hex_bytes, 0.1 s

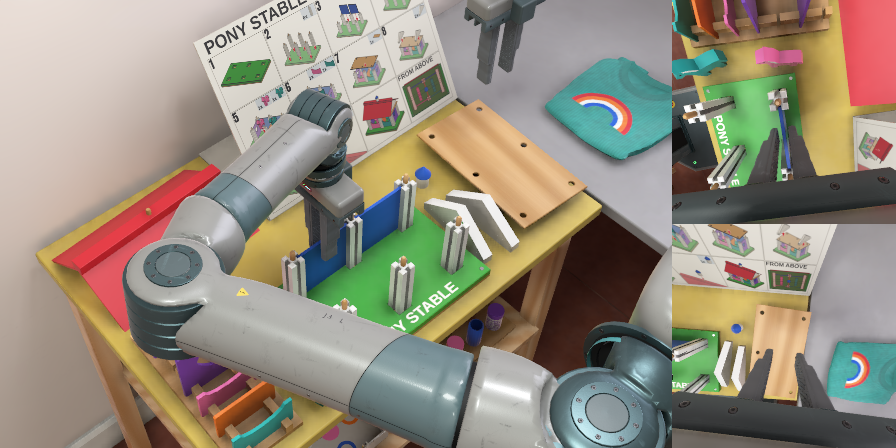R 255 995 1132, 0 100 0, 79 0 61, 37. L -23 1082 837, 1 100 0, -66 0 75, 17. Base. Camera 1908, 0 78 63, 100 0 0

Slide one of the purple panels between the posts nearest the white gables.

800800800800800800B568347FF6F5800800800DE9800800800
